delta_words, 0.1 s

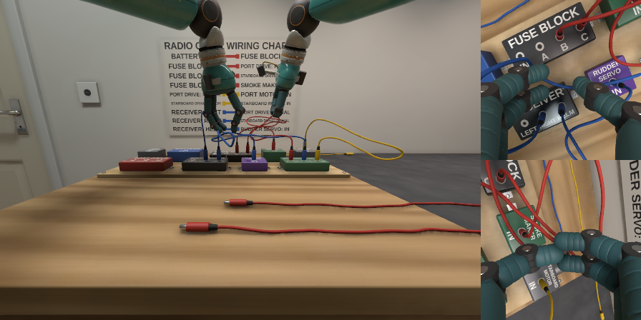R 111 -27 525, -13 87 47, 21 -44 87, 0, tips 0 -6 129, 12 3 130, -12 4 130. L -37 6 451, 16 94 31, 88 1 -48, 22, tips 0 20 145, 12 -19 146, -12 -19 146. Base. Head 0 13. Camera 124, 0 22 98, 100 0 0

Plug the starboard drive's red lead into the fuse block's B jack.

R right 4 down 1 away 4 tipaway 2 ccw 8 tipright 4t500504497i500498499m500497498 L left 1 up 5 near 2 tipaway 0 open 1t500501500i500500500m500500500 B500500500
